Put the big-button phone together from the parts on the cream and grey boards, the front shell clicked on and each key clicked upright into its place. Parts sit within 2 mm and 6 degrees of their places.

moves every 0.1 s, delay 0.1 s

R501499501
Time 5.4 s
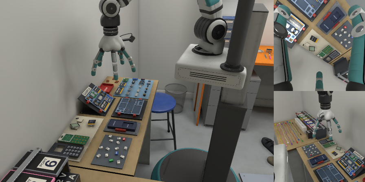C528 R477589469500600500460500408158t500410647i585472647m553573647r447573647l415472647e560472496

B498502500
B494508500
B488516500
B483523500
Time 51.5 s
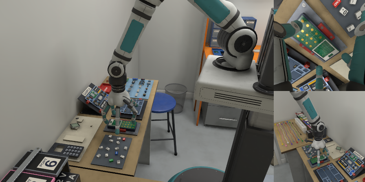C528 R478645455503600498411503546117t500433647i608465633m539554647r461553647l388463629e533498458

R446499505500532497500t500489500m507509500r493509500
R447498505500532498500t500490500m506509500r494509500
R448499505501531498500
R456499504501526498500
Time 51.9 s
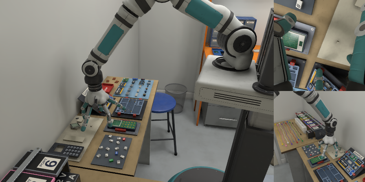C528 R457645457506600497438507578141t500421647i608465633m546563647r454563647l388463629e526508459

R467499503500520498500
R482498502500511500500
hold
R501498500500500501500
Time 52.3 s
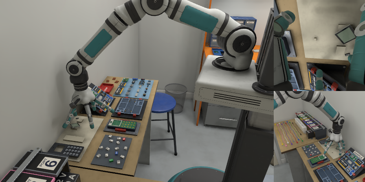C528 R445646458508600495460507591144t500420647i608465633m547565647r453565647l388463629e520519460

hold
R501500500
R502507499
R502513499
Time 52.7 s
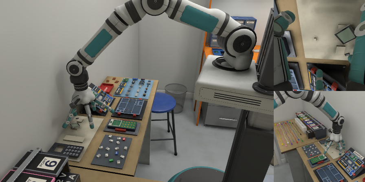C528 R445647458508600495459507591144t500419647i608465633m547565647r453565647l388463629e520519460

R502514499
R502512500
R502508500
R503504500
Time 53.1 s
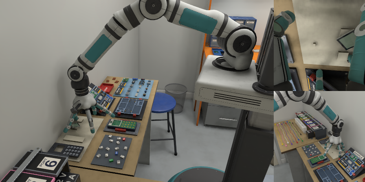C528 R446652457508600495459507591145t500419647i608465633m547565647r453565647l388463629e518522460

R506501500
R510500499
R512500498m498498500
R513499498
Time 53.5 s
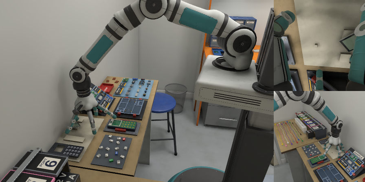C528 R449653457507600496459507591147t500419647i608465633m550568646r453565647l388463629e519521459

R512499499m496496501
R510499499m496495502
R505497499
R500494500m496494502
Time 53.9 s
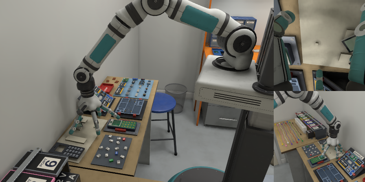C528 R452653456507600496459507591146t500419647i608465633m549567646r453565647l388463629e520518459

R499486501
R500479501m498496501
R501483501m501501500
hold
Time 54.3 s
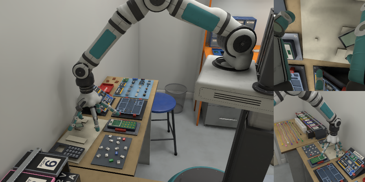C528 R451646456507600495459507591143t500420647i608465633m546562647r453565647l388463629e522514459

Rm502503499
hold
R500498500500499500500t500502500m500500499r500499500
R495495498500492502500t500505500m497496500r502496500
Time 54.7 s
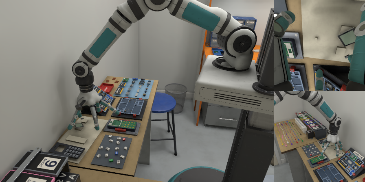C528 R451646456508600495459507591144t500420647i608465633m547565647r453565647l388463629e522515459

R489492496501485503500t500508500m495494500r505494500
R484494494502480504500t500510500m494492500r506492500
R484497494502479504500m497496500r503497500
R490499496501487502500m497496500r502496500
